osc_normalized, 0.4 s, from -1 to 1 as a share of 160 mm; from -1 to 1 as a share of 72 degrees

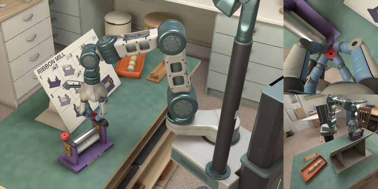R 402 365 136, 0 0 -100, 8 -100 0, 20, tips 0 -20 157, 20 0 157, 0 20 157, -19 0 157. Base. Camera -578 1028 1090, 59 -55 -59, -67 -74 2

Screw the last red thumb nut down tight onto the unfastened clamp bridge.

[0.000, 0.000, 0.000, 0.001, 0.003, -0.353, 0.93, 0.000, -0.005, 0.007, 0.000, -0.006, 0.000, 0.000, 0.000, 0.000, 0.005, -0.006, 0.003, 0.000, 0.000, 0.000]
